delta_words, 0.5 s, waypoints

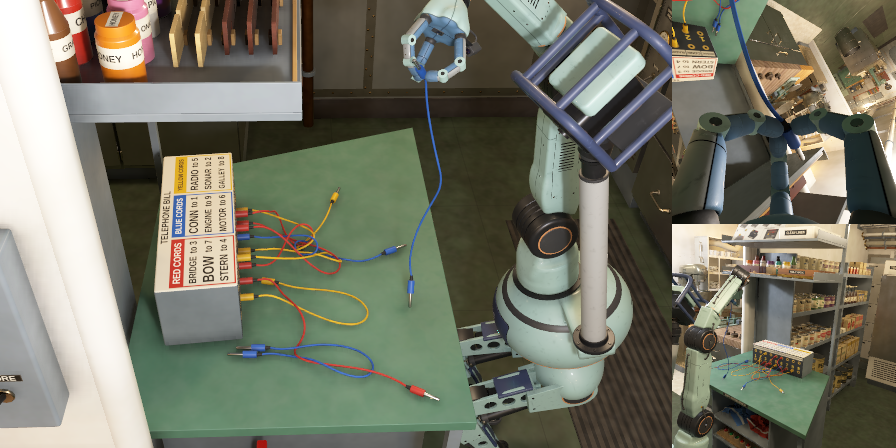R 149 614 1085, -37 57 -74, 22 -71 -66, 7, tips 0 -9 129, 11 10 132, -10 -1 129. Base. Camera 1112, 1 65 76, 100 -2 0

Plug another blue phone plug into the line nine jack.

R right 5 up 2 away 10 cw 1 close 7t500508495i484488487m515498490 B500501500
